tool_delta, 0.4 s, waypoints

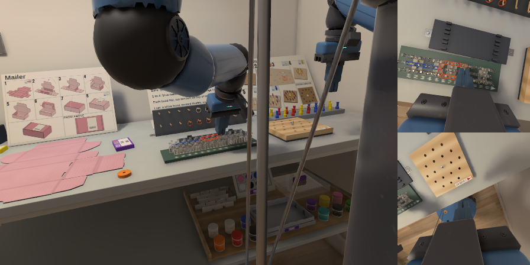R 374 87 649, 0 99 14, 100 0 -2, 2. L 50 188 649, -14 87 47, 96 0 29, 1. Base. Camera 250, -2 28 96, 100 8 0

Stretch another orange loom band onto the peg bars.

R500500500501499500504 L501502502500485500504 B500500500
